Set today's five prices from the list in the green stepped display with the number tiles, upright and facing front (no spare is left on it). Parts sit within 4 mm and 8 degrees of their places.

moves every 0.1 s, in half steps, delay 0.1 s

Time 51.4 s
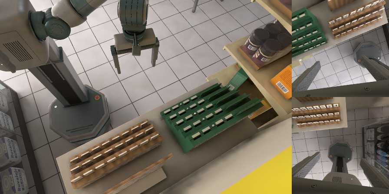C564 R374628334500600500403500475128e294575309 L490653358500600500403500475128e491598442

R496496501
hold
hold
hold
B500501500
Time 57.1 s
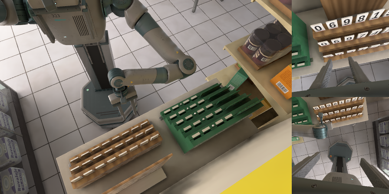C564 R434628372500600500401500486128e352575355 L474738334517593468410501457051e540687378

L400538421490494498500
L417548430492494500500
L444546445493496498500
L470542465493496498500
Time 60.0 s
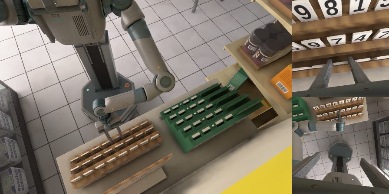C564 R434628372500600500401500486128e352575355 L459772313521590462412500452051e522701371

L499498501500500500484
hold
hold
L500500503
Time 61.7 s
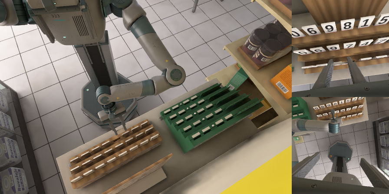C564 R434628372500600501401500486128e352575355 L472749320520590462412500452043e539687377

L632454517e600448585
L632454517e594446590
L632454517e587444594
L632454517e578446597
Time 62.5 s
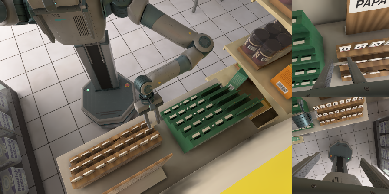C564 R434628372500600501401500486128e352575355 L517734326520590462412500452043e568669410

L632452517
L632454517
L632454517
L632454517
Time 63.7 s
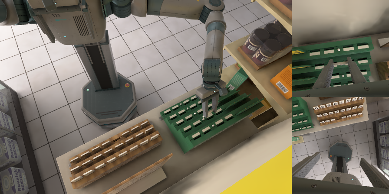C564 R434628372500600500401500486128e352575355 L585712333520590462412500452043e577654444

L624468505
L614482494
L586506484
L556524478
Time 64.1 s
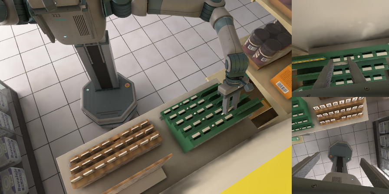C564 R434628372500600500401500486128e352575355 L606708334520590462412499452043e577653442

L528532483
L510528488
L502522496
L500514500
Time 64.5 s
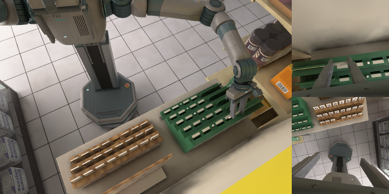C564 R434628372500600501401500486128e351575355 L612713330521590462412500452043e577654439

hold
hold
hold
hold
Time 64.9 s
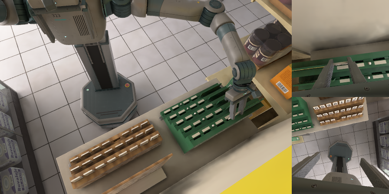C564 R434628372500600500401500486128e352575355 L612715330521590462413500452043e577655439

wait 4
L496496501
hold
hold
L494500500
L494506500
L494510500
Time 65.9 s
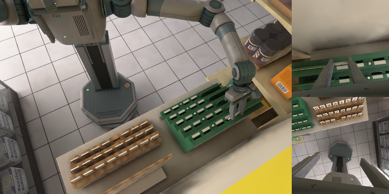C564 R434628372500600501401500486128e352575355 L611715330521590462413500452043e577655439

L496512501
L496514501
L496514501
L497516503500502500500
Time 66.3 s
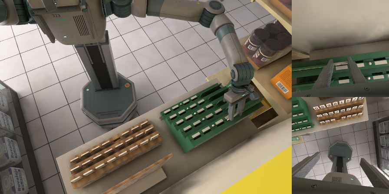C564 R434628372500600501401500486128e352575355 L611718330521590462413500452043e577655439

L497518503
L497518503
L497514503
L497508503
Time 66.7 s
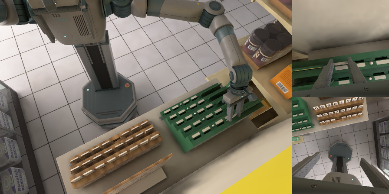C564 R434628372500600501401500486128e352575355 L611721330521590461412500452043e576656439

hold
hold
hold
L497498503500500500510
L497498503500500500508
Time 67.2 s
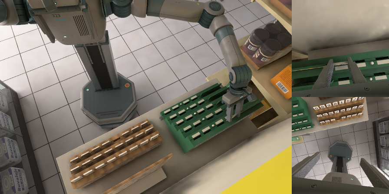C564 R434628372500600500401500486128e352575355 L611722330521590461412500452045e576656439

hold
hold
L497490503
L496478504
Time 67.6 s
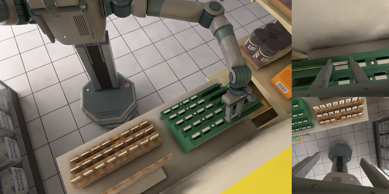C564 R434628372500600501401500486128e352575355 L611722330521590462412500452051e576656439

L491458511
L484436518
L464432520
L436444516
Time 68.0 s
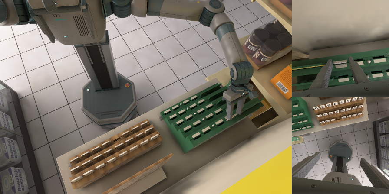C564 R434628372500600501401500486128e352575355 L609714332521590461412500452051e577654442

L405472506
L381500492
L369520482
L361530476e497510464
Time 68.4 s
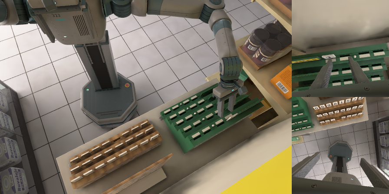C564 R434628372500600500401500486128e352575355 L592712331521590461412500452051e577654442

L361532476
L360532474
L361532476
L360534474
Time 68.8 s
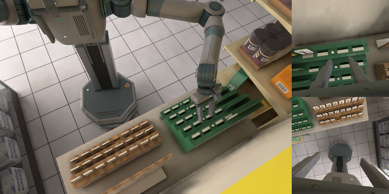C564 R434628372500600501401500486128e352575355 L569718327521590462412500452051e576657435

L360534474
L361534473e478526414
L362532474e474530413
L362532474e469530407
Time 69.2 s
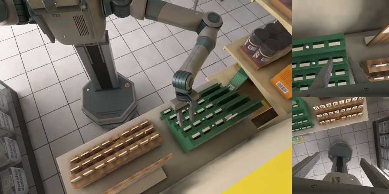C564 R434628372500600501401500486128e352575355 L546724322521590462412500452051e573661422

L361532476
L361534476
L360532474
L360534474
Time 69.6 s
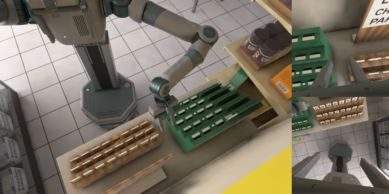C564 R434628372500600500401500486128e352575355 L523730317521590462412500452051e566668405

L360534474
L361534476e424542396
L361532476e418538399
L361532476e414536403
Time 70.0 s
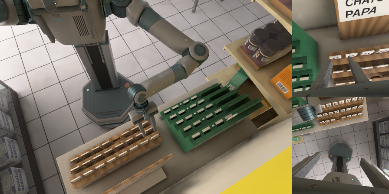C564 R434628372500600500401500486128e352575355 L500736312521590462412500452051e554675388

L362532474
L360534474
L368536475
L381540474
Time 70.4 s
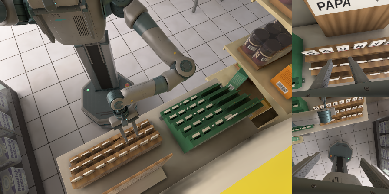C564 R434628372500600500401500486128e352575356 L477742308521590462412500452051e537682373

L408540473e419530450
L437536476
L465526483
L485516492
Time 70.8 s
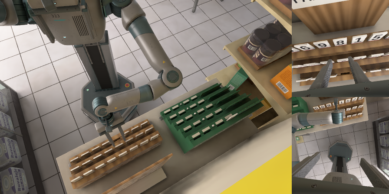C564 R434628372500600500401500486128e352575356 L464749303521590462412500452051e526687366

hold
L499500501
hold
hold
hold
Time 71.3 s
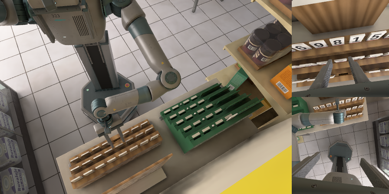C564 R434628372500600501401500486128e352575356 L464750303521590462412500452051e526687366

hold
hold
L501498501
hold
hold
L499498501
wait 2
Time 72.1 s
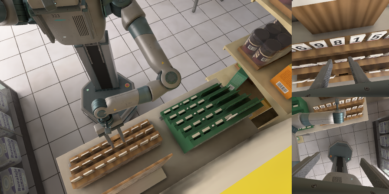C564 R434628372500600501401500486128e352575355 L464750303521590462412500452051e526687366

L500516494
L503534489
L506548486
L505546487
L503534492
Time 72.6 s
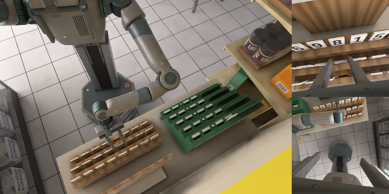C564 R434628372500600500401500486128e352575355 L465755301521590462412500452051e525690367

L502522496
hold
hold
hold
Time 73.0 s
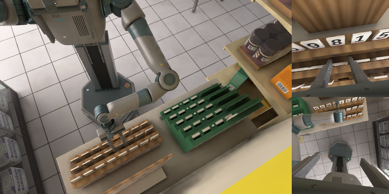C564 R434628372500600501401500486128e352575356 L465759300521590462412500452051e525692368

L499498501500500500484
hold
hold
hold
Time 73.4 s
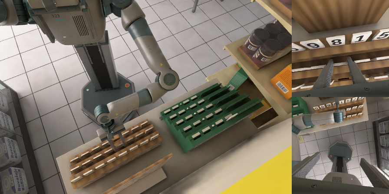C564 R434628372500600500401500486128e352575356 L465759300521590462412500452043e525692368

L497498503500500500490
L497490503500500500490
L499482501
L499470501
L500458503e505474490
L498440513
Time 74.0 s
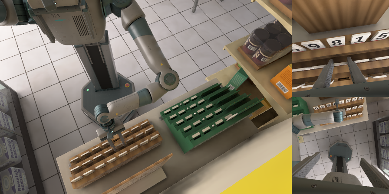C564 R434628372500600501401500486128e352575355 L465757300520590462412500452043e525690367

L501424521
L517416536
L542418543
L577432543
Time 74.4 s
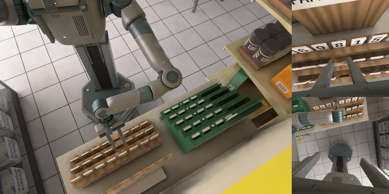C564 R434628372500600501401500486128e352575356 L467745303520590461412500452043e530684368

L609444536e592454559
L628454530
L633456527
L635458526
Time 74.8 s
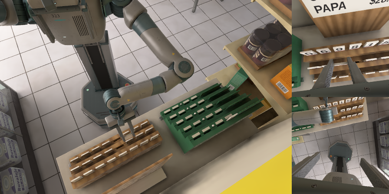C564 R434628372500600501401500486128e352575355 L485735309520590462412500452043e546677379

L635458526
L635460526
L635458526e571456595
L635460526e565456598
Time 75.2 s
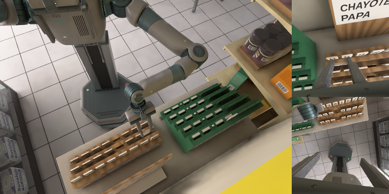C564 R434628372500600501401500486128e352575355 L508729313520590462412499453043e560670395

L635458526e558454596
L635458526
L635458526
L635458526
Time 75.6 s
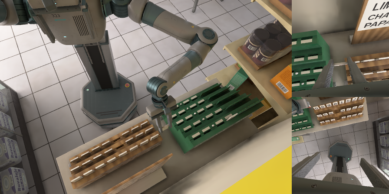C564 R434628372500600501401500486128e352575355 L531722317520590462412500452043e570663412

L635458526
L635458526499498499500
L635458526
L633458524
